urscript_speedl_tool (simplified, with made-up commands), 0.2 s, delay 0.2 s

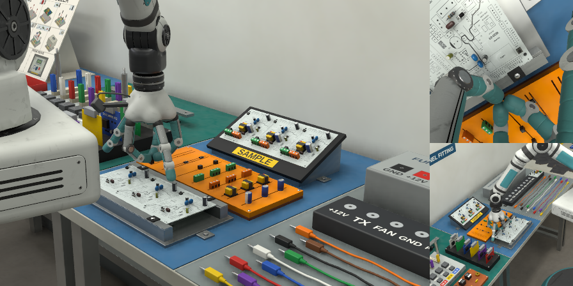R -123 451 1173, 1 100 0, 74 -1 68, 5, tips 0 -10 133, 105 -34 136, 7 8 133, -7 8 133, -105 -35 135. Base. Camera 488, 0 33 94, 100 -1 0

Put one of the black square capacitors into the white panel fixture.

speedl(in_tool([0.067, -0.146, 0.004, 0.00, 0.00, 0.00]), a=5)
rq_move(254)
set_thumb([0.000, 0.000, 0.000])
set_index([0.000, 0.000, 0.000])
set_middle([0.000, 0.000, 0.000])
set_ring([0.000, 0.000, 0.000])
set_little([0.000, 0.000, 0.000])
set_base([0.000, 0.000, 0.00])
